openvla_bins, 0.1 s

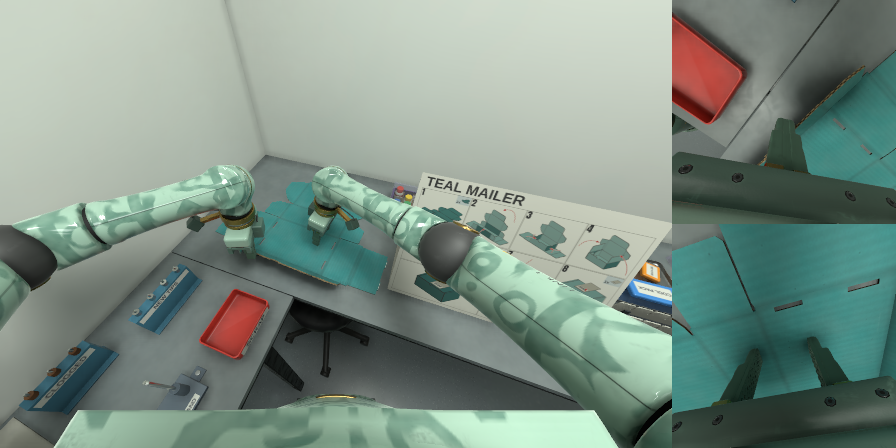R -44 29 695, -16 58 80, -43 69 -58, 56. L -213 74 580, -7 69 72, -10 -72 69, 0. Base. Head 0 50. Camera 565, 0 -65 -76

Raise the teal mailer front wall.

128 128 128 128 128 128 130 131 123 135 128 128 128 0 128 128 128 128 128
